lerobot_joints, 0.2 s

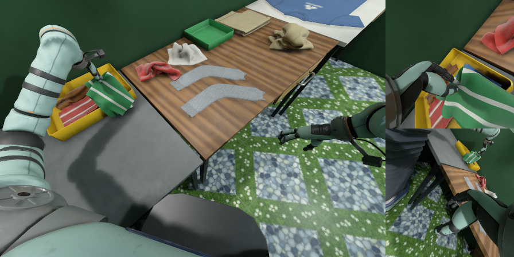R joints 42 79 -38 116 123 -67 -28, 426 -240 842, 0 -1 -100, 15 99 -1, 61, tips 13 3 105, 18 77 106, 4 77 105. L joints 30 63 7 98 75 -120 94, 519 523 912, -2 -3 -100, -66 -75 3, 15, tips 14 -31 105, 19 -43 103, 4 -73 105. Torso joints 186. Base. Head 14 49. Camera 168 20 1287, 48 16 -86, 24 -97 -5
{"right_j1.pos": 42.0, "right_j2.pos": 79.0, "right_j3.pos": -38.4, "right_j4.pos": 115.8, "right_j5.pos": 122.6, "right_j6.pos": -67.0, "right_j7.pos": -27.6, "right_grip.pos": 76, "right_thumb_x.pos": 12.9, "right_thumb_y.pos": 3.0, "right_thumb_z.pos": 105.1, "right_index_x.pos": 17.8, "right_index_y.pos": 76.6, "right_index_z.pos": 105.7, "right_middle_x.pos": 3.5, "right_middle_y.pos": 76.7, "right_middle_z.pos": 105.5, "left_j1.pos": 29.8, "left_j2.pos": 62.9, "left_j3.pos": 6.6, "left_j4.pos": 97.6, "left_j5.pos": 75.4, "left_j6.pos": -119.6, "left_j7.pos": 93.6, "left_grip.pos": 18, "left_thumb_x.pos": 13.9, "left_thumb_y.pos": -30.8, "left_thumb_z.pos": 104.8, "left_index_x.pos": 18.6, "left_index_y.pos": -43.4, "left_index_z.pos": 102.5, "left_middle_x.pos": 3.6, "left_middle_y.pos": -73.2, "left_middle_z.pos": 105.3, "t1.pos": 185.9, "forward.pos": 0.0, "left.pos": 0.0, "turn_left.pos": 0.0, "pan.pos": 14.3, "tilt.pos": 48.6}

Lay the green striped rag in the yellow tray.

{"right_j1.pos": 42.0, "right_j2.pos": 79.0, "right_j3.pos": -38.4, "right_j4.pos": 115.8, "right_j5.pos": 122.6, "right_j6.pos": -67.0, "right_j7.pos": -27.6, "right_grip.pos": 76, "right_thumb_x.pos": 13.0, "right_thumb_y.pos": 3.1, "right_thumb_z.pos": 104.9, "right_index_x.pos": 17.8, "right_index_y.pos": 76.0, "right_index_z.pos": 105.7, "right_middle_x.pos": 3.5, "right_middle_y.pos": 76.5, "right_middle_z.pos": 105.4, "left_j1.pos": 31.0, "left_j2.pos": 62.3, "left_j3.pos": 6.1, "left_j4.pos": 93.8, "left_j5.pos": 73.5, "left_j6.pos": -116.8, "left_j7.pos": 90.1, "left_grip.pos": 0, "left_thumb_x.pos": 15.2, "left_thumb_y.pos": -37.5, "left_thumb_z.pos": 103.4, "left_index_x.pos": 17.2, "left_index_y.pos": -35.7, "left_index_z.pos": 98.9, "left_middle_x.pos": 3.6, "left_middle_y.pos": -73.0, "left_middle_z.pos": 105.3, "t1.pos": 185.9, "forward.pos": 0.0, "left.pos": 0.0, "turn_left.pos": 0.0, "pan.pos": 14.2, "tilt.pos": 48.6}
